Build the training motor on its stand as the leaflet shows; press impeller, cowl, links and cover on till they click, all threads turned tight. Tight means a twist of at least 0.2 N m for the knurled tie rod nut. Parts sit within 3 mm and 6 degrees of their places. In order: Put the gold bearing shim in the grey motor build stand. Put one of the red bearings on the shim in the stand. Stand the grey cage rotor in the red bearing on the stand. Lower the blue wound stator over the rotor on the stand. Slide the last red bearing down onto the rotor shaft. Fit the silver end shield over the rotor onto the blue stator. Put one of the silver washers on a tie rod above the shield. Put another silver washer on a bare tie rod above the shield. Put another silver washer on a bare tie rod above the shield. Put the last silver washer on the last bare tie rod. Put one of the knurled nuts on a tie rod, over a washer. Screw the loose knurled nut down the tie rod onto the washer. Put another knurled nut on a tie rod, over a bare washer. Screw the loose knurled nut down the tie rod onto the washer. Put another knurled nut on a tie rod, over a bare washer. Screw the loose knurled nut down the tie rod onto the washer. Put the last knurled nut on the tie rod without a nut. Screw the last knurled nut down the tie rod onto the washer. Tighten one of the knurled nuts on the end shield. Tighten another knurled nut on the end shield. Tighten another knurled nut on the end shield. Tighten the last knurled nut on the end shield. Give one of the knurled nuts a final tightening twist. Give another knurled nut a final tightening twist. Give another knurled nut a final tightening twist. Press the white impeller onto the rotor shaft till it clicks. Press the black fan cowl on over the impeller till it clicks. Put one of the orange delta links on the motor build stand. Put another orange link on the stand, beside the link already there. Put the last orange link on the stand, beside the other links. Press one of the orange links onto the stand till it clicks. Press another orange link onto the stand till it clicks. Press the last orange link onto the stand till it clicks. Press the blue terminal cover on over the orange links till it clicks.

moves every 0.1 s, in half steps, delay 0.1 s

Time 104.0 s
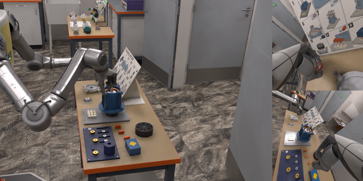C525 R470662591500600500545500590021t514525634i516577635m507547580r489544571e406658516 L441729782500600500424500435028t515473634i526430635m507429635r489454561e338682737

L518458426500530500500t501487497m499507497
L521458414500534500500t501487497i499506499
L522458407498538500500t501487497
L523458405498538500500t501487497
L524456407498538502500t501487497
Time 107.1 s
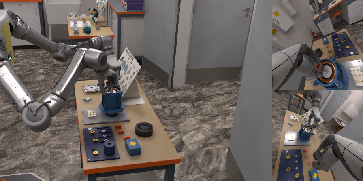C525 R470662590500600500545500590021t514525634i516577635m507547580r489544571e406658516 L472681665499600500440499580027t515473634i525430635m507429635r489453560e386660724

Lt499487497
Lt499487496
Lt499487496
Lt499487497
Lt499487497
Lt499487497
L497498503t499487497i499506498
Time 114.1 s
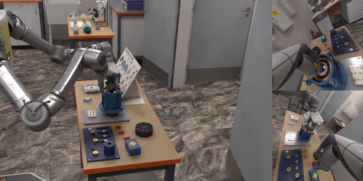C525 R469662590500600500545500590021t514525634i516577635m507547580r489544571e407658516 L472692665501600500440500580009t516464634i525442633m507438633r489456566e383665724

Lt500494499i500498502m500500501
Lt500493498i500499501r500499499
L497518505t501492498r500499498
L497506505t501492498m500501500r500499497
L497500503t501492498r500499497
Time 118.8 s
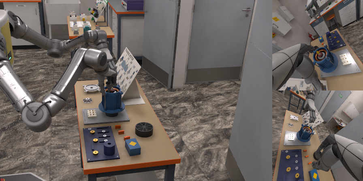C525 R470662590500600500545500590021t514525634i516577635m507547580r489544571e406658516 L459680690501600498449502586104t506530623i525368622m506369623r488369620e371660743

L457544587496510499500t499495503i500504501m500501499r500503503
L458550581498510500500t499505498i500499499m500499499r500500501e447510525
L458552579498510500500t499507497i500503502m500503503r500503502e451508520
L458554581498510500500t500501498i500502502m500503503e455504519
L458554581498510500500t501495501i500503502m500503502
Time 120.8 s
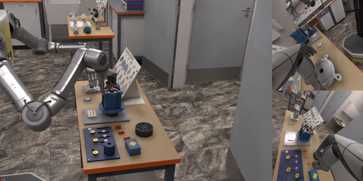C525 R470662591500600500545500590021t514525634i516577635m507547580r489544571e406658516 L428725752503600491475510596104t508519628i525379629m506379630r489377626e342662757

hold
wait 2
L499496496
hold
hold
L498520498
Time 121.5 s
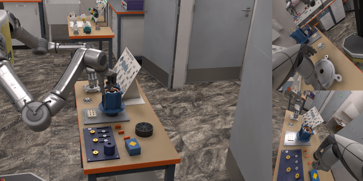C525 R470662591500600500545500590021t514525634i516577635m507547580r489544571e406658516 L428725752503600491475510596104t508519628i525379629m506378630r489377626e342662757

L498542498500498500500
L499546496
L498540498
L498522500
L498506500
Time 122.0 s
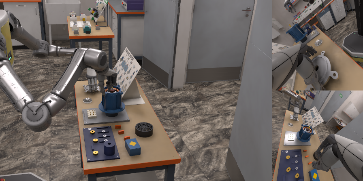C525 R470662591500600500545500590021t514525634i516577635m507547580r489544571e406658516 L428735751502600490474510596104t508519628i525379629m506378630r489377626e345665753

hold
Lt500498501i500501501m500501501r500502501
Lt501495503i500505503m500504503r500506503
Lt501492505i500508505m500508505r500509505
Lt501489505i500510505m500510504r500510504
Lt501496501i500511503m500511502r500510502
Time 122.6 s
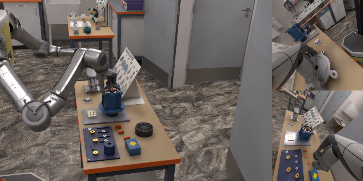C525 R470662591500600500545500590021t514525634i516577635m507547580r489544571e406658516 L428735752503600491474509596104t508516631i525384633m506384634r489385630e345665753

Lt500501499i500511501m500510501r500510501
Li500510500m500498500r500510500
Lt500495501i500499500m500500501r500503500
Lt500488504i500498501m500502501r500501500
Lt500483504i500503502m500506501
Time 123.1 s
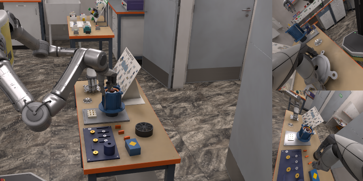C525 R470662591500600500545500590021t514525634i516577635m507547580r489544571e406658516 L428735752502600491474509596104t508515631i525395636m506390635r489396631e345665753

Lt500483504i500506502m500505500r500503500
Lt500484503i500506501m500506500
Lt500482505i499510501m500509500r500504501
Lt500482505i499510500
Lt500481504i499508500
L498498500t500480505r500503500
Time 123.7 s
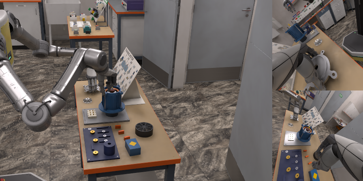C525 R470662591500600500545500590021t514525634i516577635m507547580r489544571e406658516 L428735752503600492474509596104t508514631i525396636m506391635r488395631e345665753

L498486500t500480505
L498470498t500481504
L503456486t500481504
L510446472t499484503m500508500r501505501
L521442451500502500500t499489502i500505500m500506500r500502500
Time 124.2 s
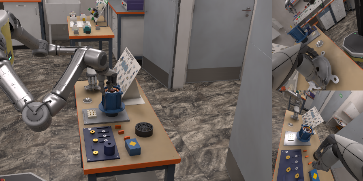C525 R470662591500600500545500590021t514525634i516577635m507547580r489544571e407658516 L429730751503600491474509596090t510504635i525400636m506395636r488397631e343664755

L528438435t499492501i500505500m500504500r500502500
L533436423t499509498i501496499m500501500r500500499
L528446435t499508497i500496499r500501500
L513472468t500504498
Lt499504499i500501500m500501500
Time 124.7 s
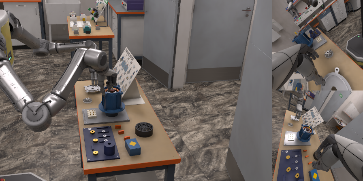C525 R470662591499600500545500590021t514525634i516577635m507547580r489544571e406658516 L436715735502600492475509596082t510500635i525402635m506401635r489400631e346663755

Lt499496501i500504501m500502500
L498498500500500500500t500499500i501500500m501500500
Li500498500m500499500
Lt500500499
Lt500499499
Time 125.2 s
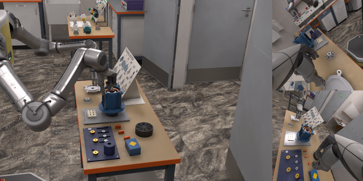C525 R470662591500600500545500590021t514525634i516577635m507547580r489544571e406658516 L437714734502600492475509596081t510499635i525402636m507402635r489401631e346663754

Lt500498500
Lt500496500i500503500m500502500
Lt500500499i500499500m501500500
L495500505t499503500i500496500m500496500r500496500
L489502522t499508500i500492500m500492500r500493500
L481504539500498500500t498509500i500491500m500490500r500490500
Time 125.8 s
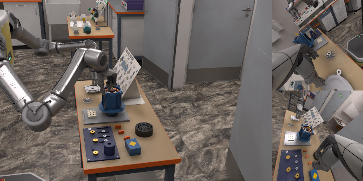C525 R470662591500600500545500590021t514525634i516577635m507547580r489544571e406658516 L436714735502600491475509596084t510499634i525399636m507399636r489398632e346663754

L476506556500496500500t499510499i500490499m500489500r500490500
L473508560t499510497i500490497m500489498r500490498
L477508550500498500500t499510495i500490495m500489495r500490496
L484512535500498500500t499509495i500491495m500491495r500491495
L490522516
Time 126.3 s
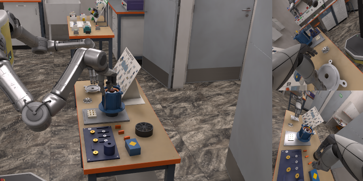C525 R470662591500600500545500590021t514525634i516577635m507547580r489544571e406658516 L430716749503600491473509596104t508515630i525383632m507382632r489382629e342661758

L495534503
L498538498
L498532498
L498516500
L498504500
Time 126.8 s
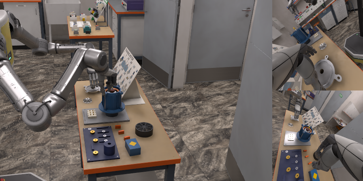C525 R470662591500600500545500590021t514525634i516577635m507547580r489544571e406658516 L430725750502600491472509596104t508519628i525378630m507378630r489378626e343663756

hold
hold
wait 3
L498518498500498500500
L498540498
L497546497
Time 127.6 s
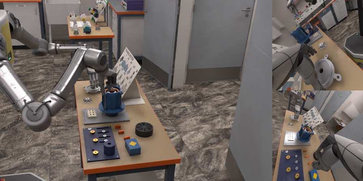C525 R470662591500600500545500590021t514525634i516577635m507547580r489544571e406658516 L430727750502600491472509596104t508519628i525378630m507378630r489378626e343664755

L498540498
L498522500
L498506500
hold
Lt500498501i500502501m500502501r500502501
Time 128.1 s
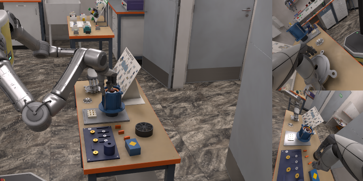C525 R470662591500600500545500590021t514525634i516577635m507547580r489544571e406658516 L430736750502600491471509595104t508519628i525378630m507378630r489378626e346666752

Lt501494503i500506503m500506503r500506503
Lt501491505i500509505m500509505r500509505
Lt501489505i500510505m500510504r500510504
L498498498t501492503i500511503m500511502r500510502
Lt498514493i500511501m500511500r500511500
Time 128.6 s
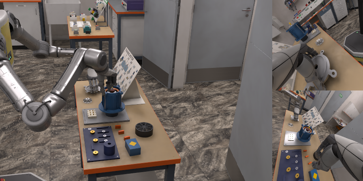C525 R470662591500600500545500590021t514525634i516577635m507547580r489544571e406658516 L430735750502600492471509595104t508513632i525389635m507388635r489389631e346666752

Lt498515493i500509500m500500501r500511500
Lt501490503i500499500m500499500r500502500
Lt501478507i500499501m500500501r500498500
Lt501475507i500502502m500504500
Lt500482504i499505501r500502500
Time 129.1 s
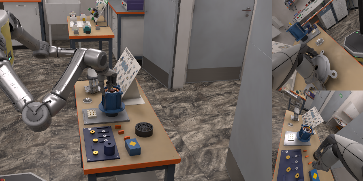C525 R470662591500600500545500590021t514525634i516577635m507547580r489544571e406658516 L430735750502600492471509595104t508514631i525395636m507390636r489395631e346666752

Lt500485503i499507501m500505500r500505501
Lt499486503
Lt499485503
Lt499485503
L498498498t499485503
L498486498t499485503
L499470496t499485503
L503454488t499486503
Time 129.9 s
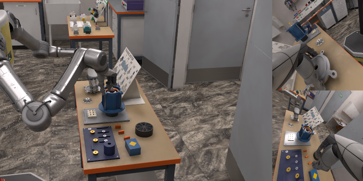C525 R470662591500600500545500590021t514525634i516577635m507547580r489544571e406658516 L430735750502600491472509595104t508513632i525395636m507391635r488395631e345666752

L509442475t498486503
L520438453500502498500t498486503
L528436435t498486503
L533434425t498485503
L533432423498502500500t498485503
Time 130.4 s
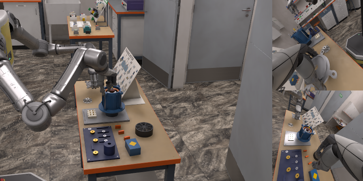C525 R470662591500600500545500590021t514525634i516577635m507547580r489544571e406658516 L434721741503600492472509596104t508513632i525395636m507391635r488395631e344664754

L533430421t498486503
L533430423498502500500t498486503
L533430423t498486503
L533430423498502500500t498486503r501504500
L533430421t497486503
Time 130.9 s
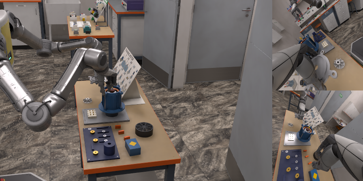C525 R470662591500600500545500590021t514525634i516577635m507547580r489544571e406658516 L444703720503600491474509596104t508513632i525395636m507391635r488395631e353663752

L533432421500502500500t497486503
L531432423500504500500t497486503i500506501
L531430423t497486503
L533430423498502498500t497486503
L533432421t497486503
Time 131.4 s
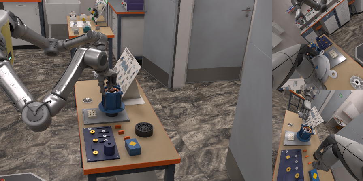C525 R470662591500600500545500590021t514525634i516577635m507547580r489544571e406658516 L453685699502600491476509597104t508513632i525395636m507391635r489395631e367659746

L534440417498502500500t497486503
L537452414t497486503
L540474408498502498500t497486503
L538494408498502498500t497486503
L531514423t497486503
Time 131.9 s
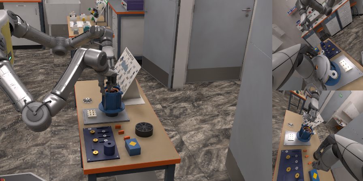C525 R470662590500600500545500590021t514525634i516577635m507547580r489544571e406658516 L464672676502600491477510597104t508513632i525395636m507391635r489395631e384654735

L522528443500502498500t497486503
L513538468t497486503
L505540487t497486503
L498526498t496486503
Lt496486503
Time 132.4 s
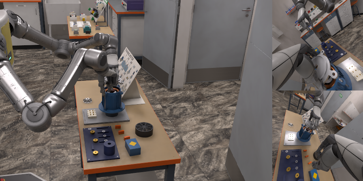C525 R470663590500600500545500590021t514525634i516577635m507547580r489544571e406658516 L470680662502600491479509597104t508513632i525395636m507391635r489395631e390656725

Lt496486503
Lt496486503
Lt496486503
Lt496487502
Lt496487502
Lt496487502
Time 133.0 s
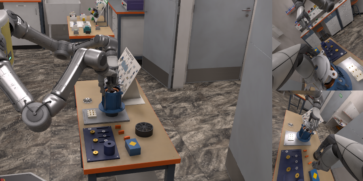C525 R470663590499600500545500590021t514525634i516577635m507547580r489544571e406658516 L470681662503600491479510597104t508513632i525395636m507391635r489395631e389657725

Lt496487503m500505501
Lt496488503r500505501
Lt496487502
Lt496487502i499505501r500504501
L495496503t496487502
L495496505t496488502
Lt496488502i499506501
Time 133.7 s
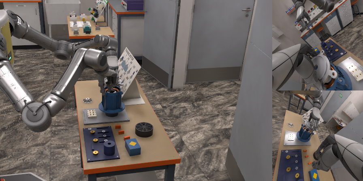C525 R470663590499600500545500590021t514525634i516577635m507547580r489544571e406658516 L470681662503600491479510597104t508512632i525395636m507391636r489395632e389657725

Lt496488502
Lt496488502
Lt496488502
L495498503t496488502
L495502505500498500500t496488502
L496504507502498500500t496488502
L496506507502498498500t496488502
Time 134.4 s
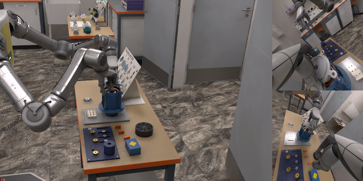C525 R470663590499600500545500590021t514525634i516577635m507547580r489544571e406658516 L470682663503600491478510597104t508512632i525395636m507391636r489395632e388657726

L497506503t496488502
L496508501t496488502
L496508501t496488502
L498508502t496488502
L498508500t496488502
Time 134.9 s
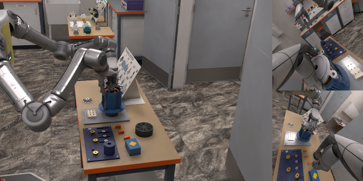C525 R470663590500600500545500590021t514525634i516577635m507547580r489544571e406658516 L469685664503600492478509597104t508512632i525395636m507391636r489395632e387658726

L496508499t495488502
L496508501t495488502r501504500
L498508502t495488502
L498508502t495488502
L498508502t495488502r501505501
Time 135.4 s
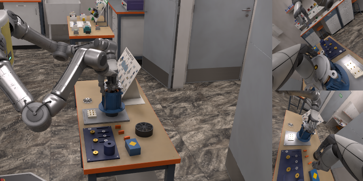C525 R470662590500600500545500590021t514525634i516577635m507547580r489544571e406658516 L469688664503600492478509597104t508512632i525395636m507391636r489395631e387659725

L496508501t495488502
L496508501t495488502
L498508502t495488502r500504500
L498508502t495488502
L498508502t495488502
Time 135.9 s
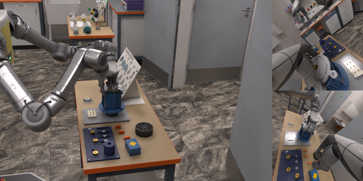C525 R470662590500600500545500590021t514525634i516577635m507547580r489544571e406658516 L469691664503600492478509597104t508512632i525395636m507391636r489395632e386661725

L498508502t495488502
L496508499t495488502r501505501
L496508499t495488502
L498506502t495488502
L498504502t495488502r500504500
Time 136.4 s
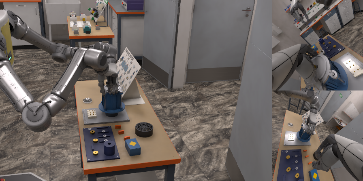C525 R470662590500600500545500590021t514525634i516577635m507547580r489544571e406658516 L469694664503600492477509597104t508513632i525395636m507391636r489395632e385662725

L498496502t495488502i500507501
Lt495488502
Lt495488502
Lt495488502r501505501
Lt495488502i499506501
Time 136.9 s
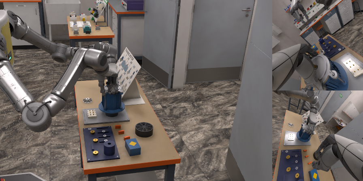C525 R470663590499600500545500590021t514525634i516577635m507547580r489544571e406658516 L469694664503600492477509597103t508513632i525395636m507391636r489395631e385662725

Lt495488502
L498500502t497493502i500504501m500503500r500503500
Lt500499500i500501500m500501500r500501500
L498498502t500499500i500499500m500499500r500499500
Lt500499500r500499500
Lt500500501i500499500m500499500r500499500
Lt500501500i500499500m500499499r500499500
Lt500504499i500496500m500496498r500496500
Lt499505497i500491497m500492496r500489498
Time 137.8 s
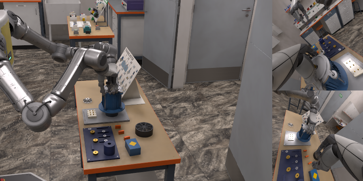C525 R470662590500600500545500590021t514525634i516577635m507547580r489544571e406658516 L469694664503600492478509597104t508515631i526393636m507389635r489393632e385662725

Lt500502498i499492497r500490497
Lt500498500
Li500497499m500500501r500498499
Lt500498501i500499499
L498492500
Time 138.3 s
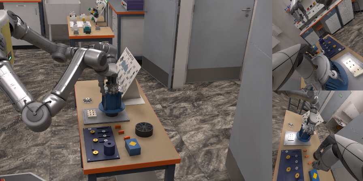C525 R470662590500600500545500590021t514525634i516577635m507547580r489544571e406658516 L469694664503600492478509597104t508516630i525383633m507381633r489382629e385661725

L498478502
L496462501t500499500i500499500
L496454501
L498454502
L498464502
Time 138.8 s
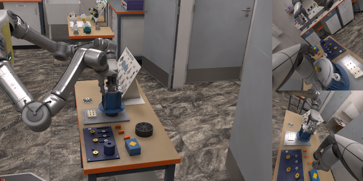C525 R470662590500600500545500590021t514525634i516577635m507547580r489544571e406658516 L469686664504600492478509597104t508515630i525382632m507382633r489382629e387659726

L498476502
L498488500
hold
hold
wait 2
Lt500499501i498501501m499511501r500505501
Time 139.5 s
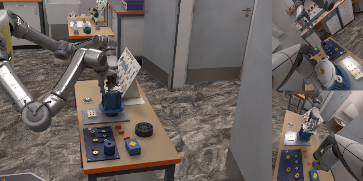C525 R470662590500600500545500590021t514525634i516577635m507547580r489544571e406658516 L469682664503600492478509597104t508515630i525382632m507382633r489382629e388657726

Lt500498502i495503502m498542491r499533500
Lt501496503i493505502m499561468r499567476
Li494505501m501552454r500564449
Lm503526461r502533449
Lr501508472
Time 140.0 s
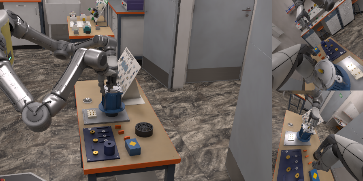C525 R470662590500600500545500590021t514525634i516577635m507547580r489544571e406658516 L469682664503600492478509597075t509511633i517390635m506449594r489455591e388657726

Lm500501491r501501492
Lr501500495
R495498493 L496490499t501494501i499499500m500500498
R492498470 L493472494500496502500t501490501i499503500
R486498442 L485460484500490502500t502488501i500506500
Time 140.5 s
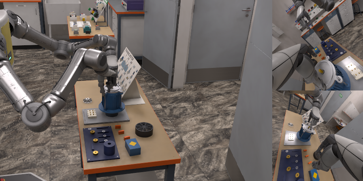C525 R470663589500600500544500590021t514525634i516577635m507547580r489544571e406658516 L469680664503600492477509597068t509507633i516393636m507453580r490457572e388657726

R482498414 L477470466502482502500t502489500i500509499
R478496401 L467486452502476502500t502490498i500509499
R479498399e449490450 L461494443502472502500t502490494i500509495
R483498410 L460498438501468504500t502490492i500510493
R486498432498500500500 L461500436499466504500t502490491i500510491
